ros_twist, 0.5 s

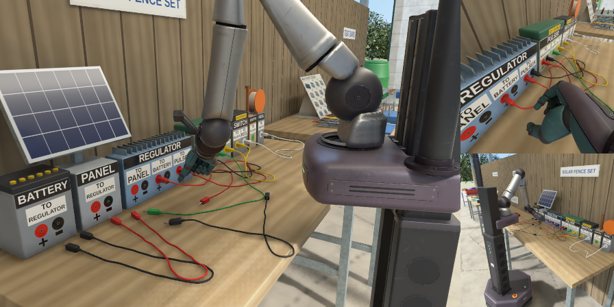R 485 -128 86, 58 -6 -81, -10 -100 0, 15, tips 15 26 124, 15 68 125, 7 44 74, -10 41 66, -21 39 59. Base. Camera 174 799 425, 18 -94 -27, -98 -19 0

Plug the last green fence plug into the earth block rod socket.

twist: {linear: {x: 0.024, y: 0.137, z: -0.040}, angular: {x: 0.00, y: 0.00, z: 0.19}}
gripper: {position: 0.015}
thumb: {thumb_x: 0.000, thumb_y: 0.000, thumb_z: 0.000}
index: {index_x: 0.000, index_y: 0.000, index_z: 0.000}
middle: {middle_x: 0.000, middle_y: 0.000, middle_z: 0.000}
ring: {ring_x: 0.000, ring_y: 0.000, ring_z: 0.000}
little: {little_x: 0.000, little_y: 0.000, little_z: 0.000}
cmd_vel: {linear: {x: 0.000, y: 0.000}, angular: {z: 0.000}}
